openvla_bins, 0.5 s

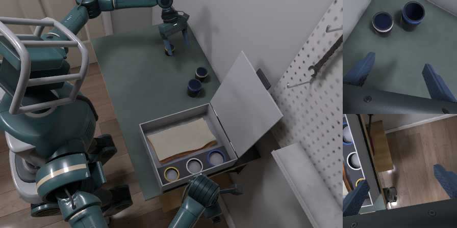R 113 265 908, 16 38 91, 36 84 -42, 110. L 32 -285 1281, 27 81 52, -81 49 -34, 81. Base. Camera 1119, 7 -48 -87

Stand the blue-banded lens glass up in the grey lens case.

128 128 128 128 128 128 255 166 200 114 126 142 155 189 128 128 128
